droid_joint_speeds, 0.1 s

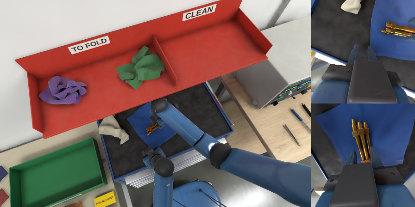R joints -27 31 68 0 -99 -77, 565 32 48, 2 1 -100, 97 24 2, 42. L joints -24 -14 118 -22 -78 40, 445 141 43, 54 16 -82, 28 -96 0, 26. Torso joints 841. Base. Camera 238 157 991, 42 -14 -90, -37 -93 -2

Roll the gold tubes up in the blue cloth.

[-0.02, 0.09, -0.16, 0.01, -0.03, -0.02, 0.56, 0.01, -0.01, 0.00, 0.00, 0.01, -0.01, 0.72, 0.000, 0.000, 0.000, 0.00]
